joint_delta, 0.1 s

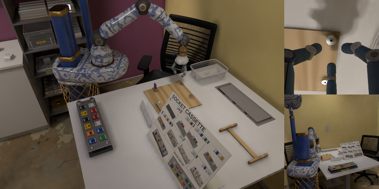R joints -15 51 -17 84 18 47 -12, 600 38 94, 0 0 -100, 100 6 0, 40, tips 0 -28 147, 24 14 146, -24 14 147. Torso joints 525. Base. Camera 489 -1253 962, -10 76 -64, 99 11 -2

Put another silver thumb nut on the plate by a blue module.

R506509503499502492495499t500499500i500500500m500500500 B500500500
